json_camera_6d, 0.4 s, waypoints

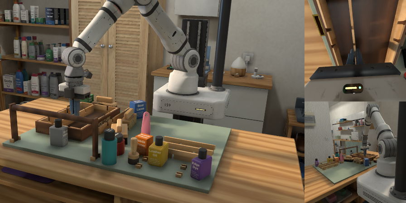R -300 52 1205, -5 96 27, 94 14 -33, 4. Base. Camera 440, 5 -96 -27
{"arm": {"position": [-0.300, 0.052, 1.205], "rotation": [0.350, -0.240, 0.905, 0.936, 0.137, -0.325], "gripper": 0.004}, "base": [0.000, 0.000, 0.000]}

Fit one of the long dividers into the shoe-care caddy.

{"arm": {"position": [-0.300, 0.052, 1.205], "rotation": [0.350, -0.242, 0.905, 0.936, 0.137, -0.325], "gripper": 0.017}, "base": [0.000, 0.000, 0.000]}
